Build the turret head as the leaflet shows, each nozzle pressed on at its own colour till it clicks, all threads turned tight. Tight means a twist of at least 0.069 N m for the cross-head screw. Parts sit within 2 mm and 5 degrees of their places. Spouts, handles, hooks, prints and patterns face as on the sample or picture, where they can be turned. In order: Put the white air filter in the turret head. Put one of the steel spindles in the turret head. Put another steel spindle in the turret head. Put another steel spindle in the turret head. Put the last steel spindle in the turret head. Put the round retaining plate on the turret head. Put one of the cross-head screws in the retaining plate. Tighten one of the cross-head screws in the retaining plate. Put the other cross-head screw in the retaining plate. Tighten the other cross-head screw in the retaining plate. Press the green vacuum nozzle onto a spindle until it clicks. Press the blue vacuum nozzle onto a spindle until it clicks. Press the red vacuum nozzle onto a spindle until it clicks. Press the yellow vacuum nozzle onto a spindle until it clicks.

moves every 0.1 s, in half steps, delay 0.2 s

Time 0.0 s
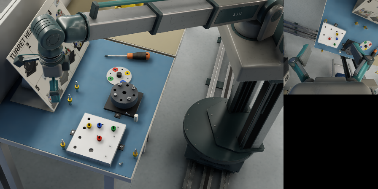C551 R445737445500600500488500599096e465686458

hold
R508506502
R519514507
R541530517
R566546526
R587562537
R602572543
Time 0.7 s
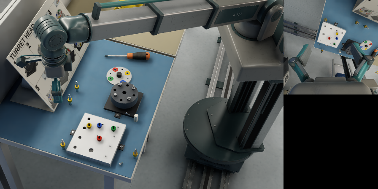C551 R448739446500600500488500599096e470689460

R607576546
R611578548
R612580546
R614580547
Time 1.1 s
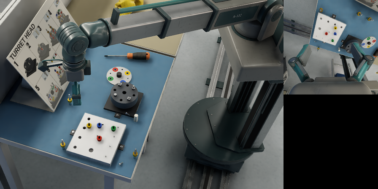C551 R464750453500600500488500599096e486700467

R612580546
R612580546
R612580546
R612580546
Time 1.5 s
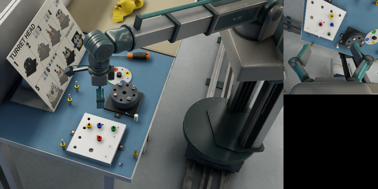C551 R481763460500600500488500599096e504712475

R613580549
R611580548
R597582540
R573584530
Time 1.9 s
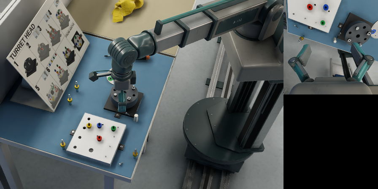C551 R499775467500600500488500599096e521723483

R545580519
R522570510
R510550503
R503530502
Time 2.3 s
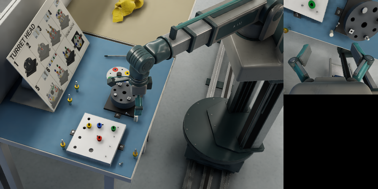C551 R510788472500600500488500599096e530733487

hold
R500504500
hold
hold
